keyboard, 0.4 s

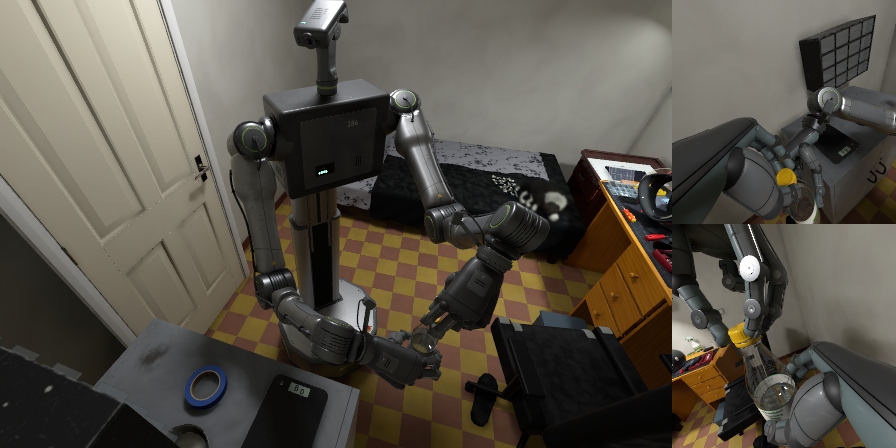R 200 704 361, 57 61 55, 69 1 -72, 52, tips 19 20 148, 28 90 149, 7 90 149, -12 51 67, -26 50 60. L 204 573 362, -25 96 14, 52 1 86, 21, tips 22 -34 148, 29 -71 149, 7 -75 148, -12 -51 67, -26 -50 60. Camera 946, 0 65 76, 100 0 0

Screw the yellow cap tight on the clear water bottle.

R> x15 thumb -1 0 0 L> x15 thumb 0 -7 -4 index 0 3 -1 middle 0 3 -2
